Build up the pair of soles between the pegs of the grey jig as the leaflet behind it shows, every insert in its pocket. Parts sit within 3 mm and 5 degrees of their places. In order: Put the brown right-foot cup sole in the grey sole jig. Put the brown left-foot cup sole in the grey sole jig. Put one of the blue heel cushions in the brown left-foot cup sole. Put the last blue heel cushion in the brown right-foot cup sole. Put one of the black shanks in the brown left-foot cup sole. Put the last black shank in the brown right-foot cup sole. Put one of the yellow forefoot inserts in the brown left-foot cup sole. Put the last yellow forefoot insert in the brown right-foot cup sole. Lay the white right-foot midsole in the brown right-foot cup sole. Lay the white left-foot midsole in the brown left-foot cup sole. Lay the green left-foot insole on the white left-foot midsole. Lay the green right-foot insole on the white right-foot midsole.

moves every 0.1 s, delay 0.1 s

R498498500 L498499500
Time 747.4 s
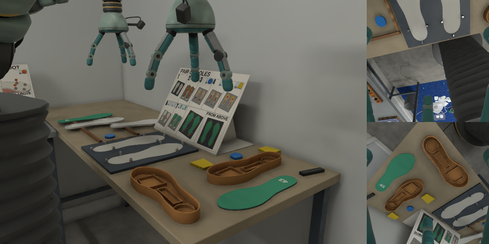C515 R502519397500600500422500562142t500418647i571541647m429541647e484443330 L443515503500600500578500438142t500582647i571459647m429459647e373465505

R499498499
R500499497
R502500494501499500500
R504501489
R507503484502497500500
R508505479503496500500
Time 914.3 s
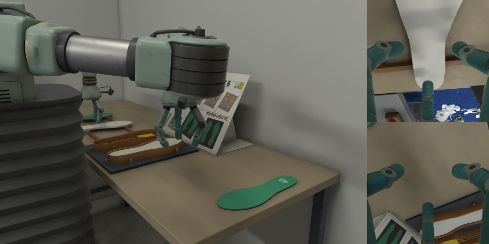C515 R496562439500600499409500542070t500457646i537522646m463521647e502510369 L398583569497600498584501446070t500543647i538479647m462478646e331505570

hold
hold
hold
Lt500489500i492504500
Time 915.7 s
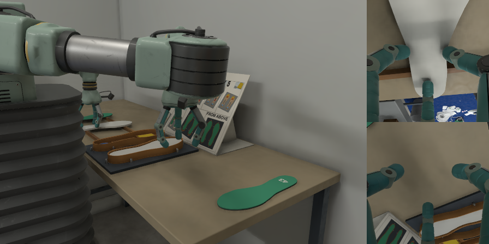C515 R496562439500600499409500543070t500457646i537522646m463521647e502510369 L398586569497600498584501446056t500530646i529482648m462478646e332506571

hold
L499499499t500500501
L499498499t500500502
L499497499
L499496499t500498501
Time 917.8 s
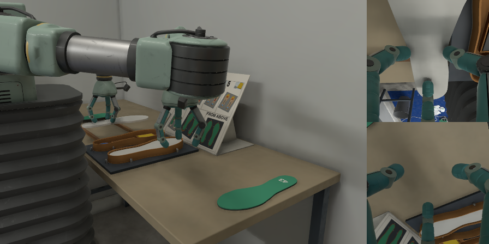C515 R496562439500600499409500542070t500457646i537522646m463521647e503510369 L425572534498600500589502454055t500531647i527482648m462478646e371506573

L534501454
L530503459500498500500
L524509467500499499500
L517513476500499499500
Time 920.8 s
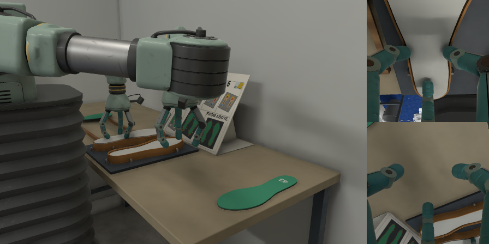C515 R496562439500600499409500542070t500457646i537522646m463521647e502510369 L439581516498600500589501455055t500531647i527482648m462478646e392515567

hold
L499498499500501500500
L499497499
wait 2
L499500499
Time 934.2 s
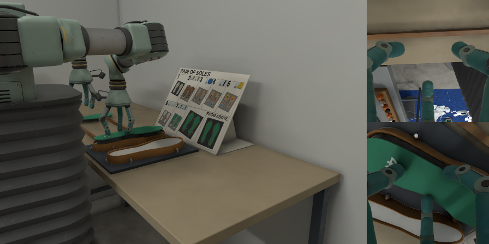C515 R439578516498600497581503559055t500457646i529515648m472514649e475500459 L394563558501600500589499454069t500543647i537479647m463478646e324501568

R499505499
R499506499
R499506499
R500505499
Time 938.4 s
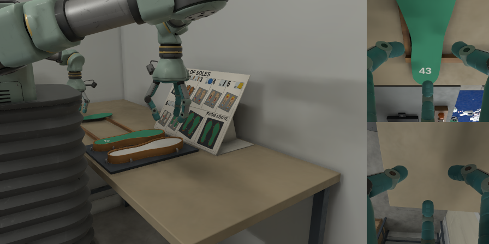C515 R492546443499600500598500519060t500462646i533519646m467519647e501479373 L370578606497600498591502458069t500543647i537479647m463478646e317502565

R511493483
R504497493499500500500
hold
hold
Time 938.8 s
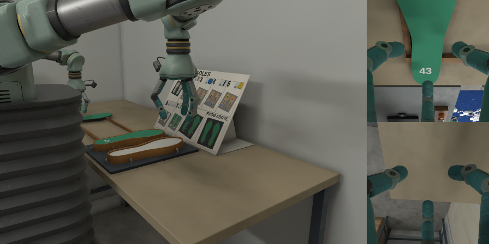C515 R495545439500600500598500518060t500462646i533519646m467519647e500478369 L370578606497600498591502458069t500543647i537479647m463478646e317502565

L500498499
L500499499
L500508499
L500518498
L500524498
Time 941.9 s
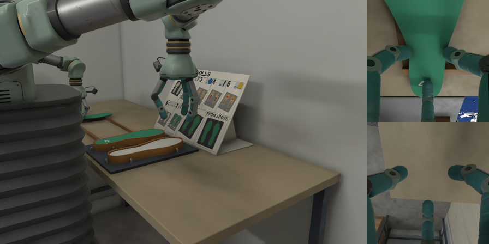C515 R495545439500600499598500518060t500462646i533519646m467519647e500478369 L370586606497600498591502458055t500530645i527482649m463478646e319503566

L502477497
L505470493
L514467482
L523469469
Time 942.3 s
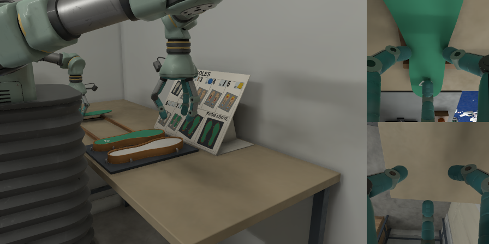C515 R495545439500600499598500518060t500462646i533519646m467519647e500478369 L371580606497600498591502458054t500530645i527482649m463478646e318502565

L532477457
L538485449
L541491445
L542495443
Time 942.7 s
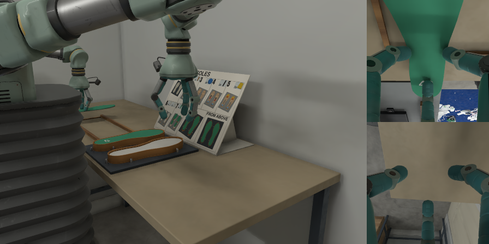C515 R495545439500600499598500518060t500462646i533519646m467519647e500478369 L380573593497600498591502458054t500530645i527482649m463478646e319502566

L541497443
L541498443
L541498443
L541498443500501500500e542504514
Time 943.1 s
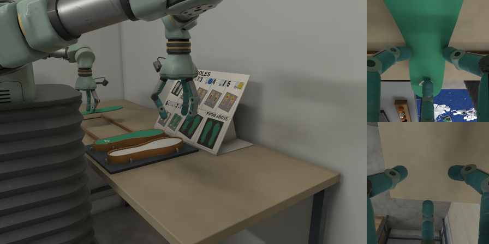C515 R495545439500600499598500518060t500462646i533519646m467519647e500478369 L395573574497600498591502458054t500530645i527482649m463478646e327504569

L542498443
L542498443
L542498443500500500500
L541498443
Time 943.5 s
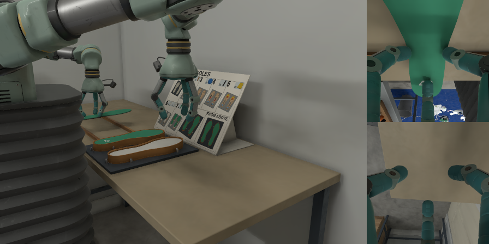C515 R495545439500600499598500518060t500462646i533519646m467519647e500478369 L408572556497600499591502458054t500530645i527482649m463478646e342505573

L541498443
L541498443500500500500
L541498443
L542498443
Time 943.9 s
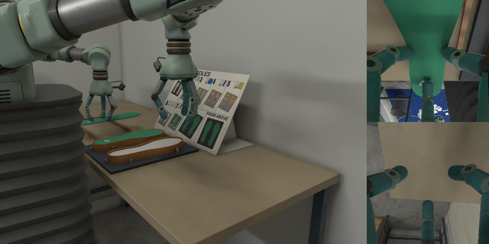C515 R495545439500600499598500518060t500462646i533519646m467519647e500478369 L419572541497600499591503458054t500530645i527482649m463478646e362508574

L542498443
L541498443
L541498443
L541498444
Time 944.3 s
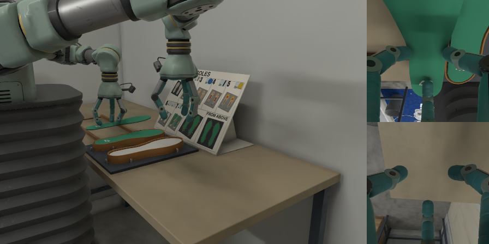C515 R495545439500600499598500518060t500462646i533519646m467519647e500478369 L432572524496600499591503458054t500530645i527482649m463478646e384512570

L541498443
L541498444
L540499444
L539500446
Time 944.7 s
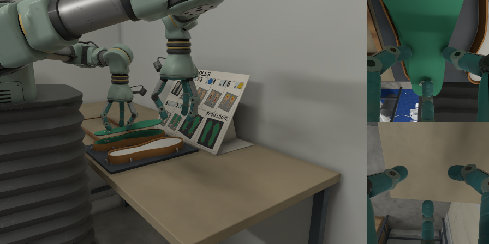C515 R495545439500600499598500518060t500462646i533519646m467519647e500478369 L445572506496600499591503458054t500530645i527482649m463478646e405514560

L536501450
L532504456
L525510465
L517515474
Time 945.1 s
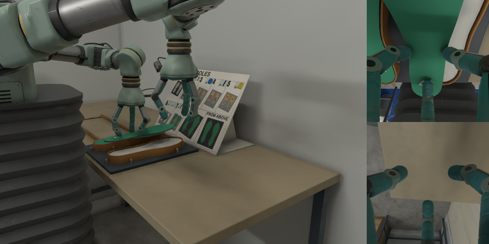C515 R496545439500600499598500518060t500462646i533519646m467519647e500478369 L458573490496600499591503458054t500530645i527482649m463478646e420515548

L509513485
hold
hold
hold
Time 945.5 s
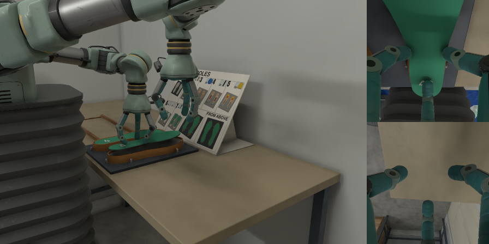C515 R496545439500600500598500518060t500462646i533519646m467519647e500478369 L460577486496600499591503458054t500530645i527482649m463478646e423518545

L499499500501500500500
hold
hold
L500504501501502502500
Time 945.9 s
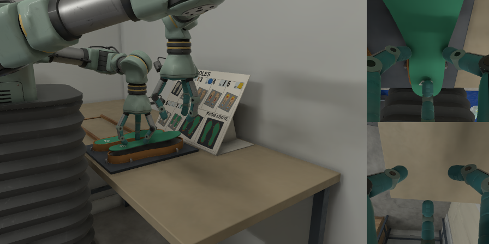C515 R496545439500600500598500518060t500462646i533519646m467519647e500478369 L460577486496600500591503458054t500530645i527482649m463478646e423517544

L500508501501503504500
L500508501
L499505500
hold
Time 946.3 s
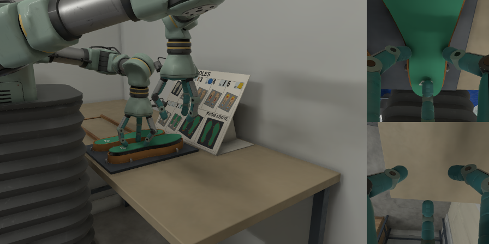C515 R496545439500600500598500518060t500462646i533519646m467519647e500478369 L461579486493600501589507456054t500530645i527482649m463478646e425518543

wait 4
L498499501
hold
hold
L498499501
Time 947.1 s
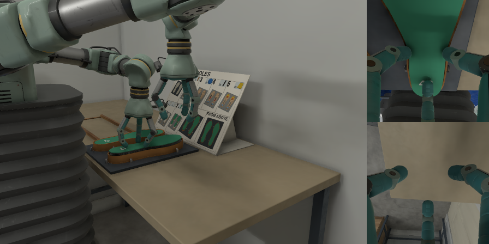C515 R496545439500600500598500518060t500462646i533519646m467519647e500478369 L460580486493600501589507456054t500530645i527482649m463478646e424518543

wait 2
L499500500
L499501500
L499503500
L499504500
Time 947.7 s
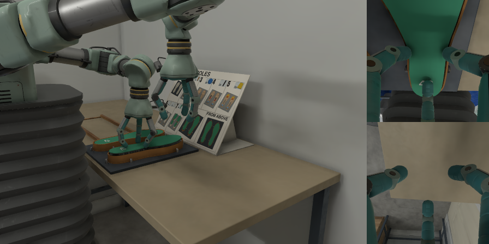C515 R496545439500600500598500518060t500462646i533519646m467519647e500478369 L460580486493600501589507456054t500530645i527482649m463478646e424518543

hold
L498502501
hold
hold
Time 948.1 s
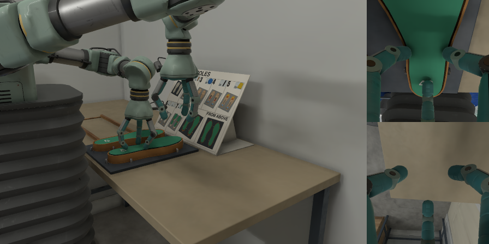C515 R496545439500600500598500518060t500462646i533519646m467519647e500478369 L460581486493600501589507455054t500530645i527482649m463478646e424519543

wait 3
L499499500t500500501i497504499
Lt500499500i500499500
Lt500501500i502499500m499499500
Lt500502499i503498500m497498500
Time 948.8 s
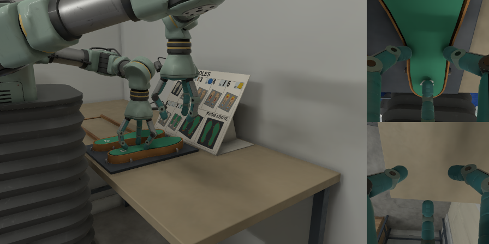C515 R495545439500600500598500518060t500462646i533519646m467519647e500478369 L460581486493600501589507455055t500531646i527482649m463478646e424519543

Lt500503500i503498500m498499500
Li503498500m501501500
Lm504502500
Li503499500m505503500
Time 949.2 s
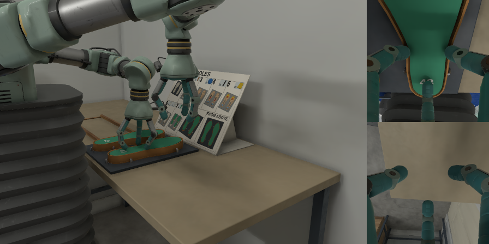C515 R496545439500600500598500518060t500462646i533519646m467519647e500478369 L460581486493600501589507456059t500533646i529481648m462478646e424519543

L498497500m505503500
L499493500i502499500
L499487500
L500481500t500503500i505498499
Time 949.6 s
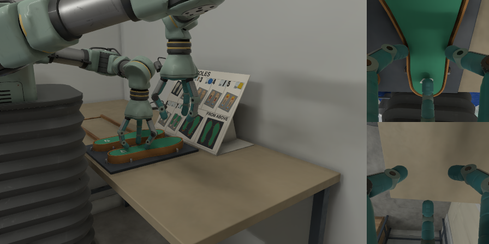C515 R496545439500600500598500518060t500462646i533519646m467519647e500478369 L460580486493600501589507456057t500533646i531480648m467481646e424518543

L500480500t500504501i503500499
hold
Li500502499
Lt500501500i499501499
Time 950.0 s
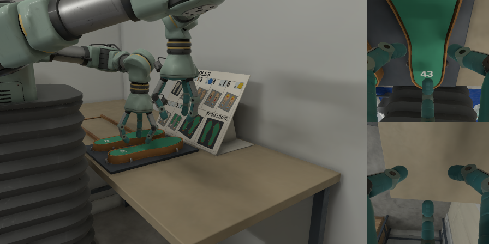C515 R495545439500600500598500518060t500462646i533519646m467519647e500478369 L461576486493600501589507456060t500537647i534480647m467481646e425515544

hold
hold
L498481503t500509500i507496500m493496500
L495464508500500499500t500515500i513493500m487493500e497480507
L488448520500500497500
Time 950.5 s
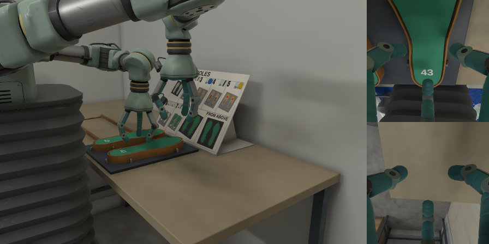C515 R496545439500600500598500518060t500462646i533519646m467519647e500478369 L461572487493600501589507456074t500546647i538478647m462478647e425512544

L480444531500500496500
L472445542500500495500m497498500
L468448546500500495500
L469455544499500495500
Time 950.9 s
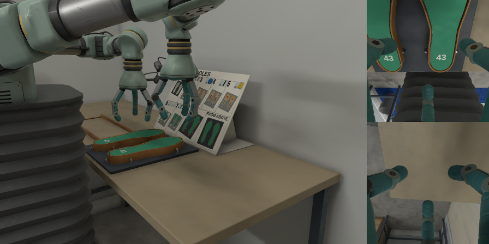C515 R495545439500600500598500518060t500462646i533519646m467519647e500478369 L454555498498600501590502456089t500552646i545474647m454474647e415502555

L473463538
L482475525
hold
hold
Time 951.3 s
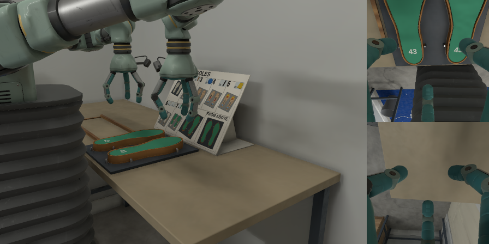C515 R495545439500600499598500518060t500462646i533519646m467519647e500478369 L448546508501600500590499455089t500553646i545474647m454474647e404496562

L498498501
hold
hold
hold
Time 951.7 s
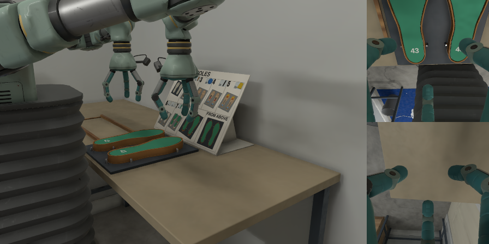C515 R496545439500600499598500518060t500462646i533519646m467519647e500478369 L448546508501600500590499456089t500553646i545474647m454474647e404495562

hold
hold
hold
hold
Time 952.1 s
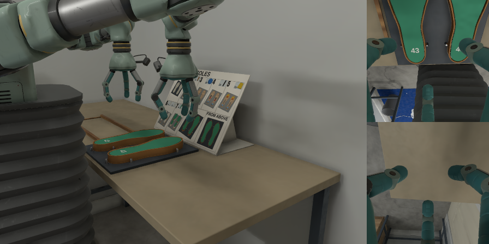C515 R495545439500600499598500518060t500462646i533519646m467519647e500478369 L447546508501600500590499456089t500553646i545474647m454474647e404495562

hold
hold
hold
hold
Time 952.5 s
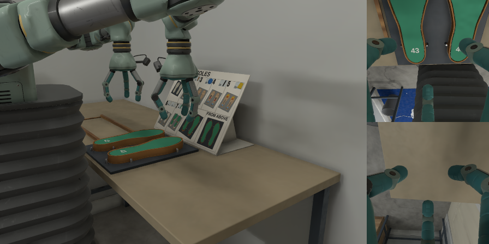C515 R495545439500600499598500518060t500462646i533519646m467519647e500478369 L448546508501600500590499456089t500553646i545474647m454474647e404495562

done
